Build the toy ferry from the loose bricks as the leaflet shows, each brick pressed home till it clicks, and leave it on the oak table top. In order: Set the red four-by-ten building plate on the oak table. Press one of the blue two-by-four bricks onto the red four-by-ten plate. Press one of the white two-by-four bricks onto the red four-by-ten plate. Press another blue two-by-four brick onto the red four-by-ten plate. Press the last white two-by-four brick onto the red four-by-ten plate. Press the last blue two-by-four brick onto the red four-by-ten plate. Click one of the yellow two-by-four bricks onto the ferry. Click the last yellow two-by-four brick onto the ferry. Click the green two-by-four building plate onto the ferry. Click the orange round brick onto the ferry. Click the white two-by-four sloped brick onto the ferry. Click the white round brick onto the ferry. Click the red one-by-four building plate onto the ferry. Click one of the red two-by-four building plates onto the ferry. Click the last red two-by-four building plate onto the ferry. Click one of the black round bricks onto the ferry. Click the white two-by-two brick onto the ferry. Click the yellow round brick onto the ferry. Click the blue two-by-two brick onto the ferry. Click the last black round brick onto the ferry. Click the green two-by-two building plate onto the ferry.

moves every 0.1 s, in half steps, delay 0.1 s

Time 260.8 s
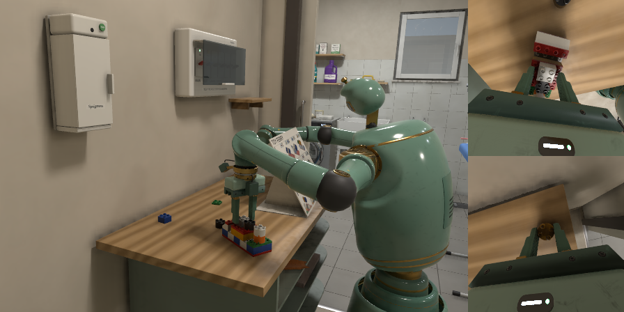C511 R520611690464591519548500588031e612560678 L510599498500600500584500554045e559561447

R516454487500472500500 L503446530500500498505
R542464471500460500500 L505448552
R563478455500450500500 L508456570
R567496454500448500500 L511468575
R556512460498450498500 L509482567
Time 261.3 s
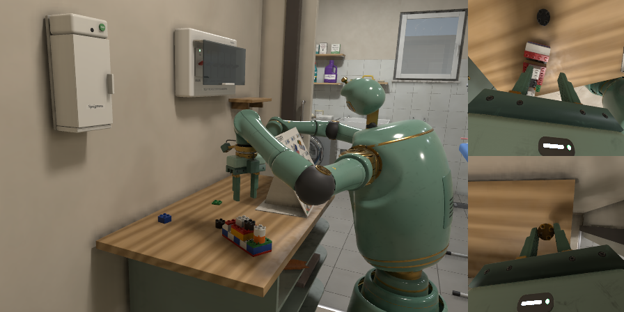C511 R531604681459591506512499599031e626556687 L511586512500600499584500554050e545560456

R534520474498462498500 L506502546
R516520487500474500500 L502516524
R505526493500486500500 L501512508
R502530498 L502504502
R500528500
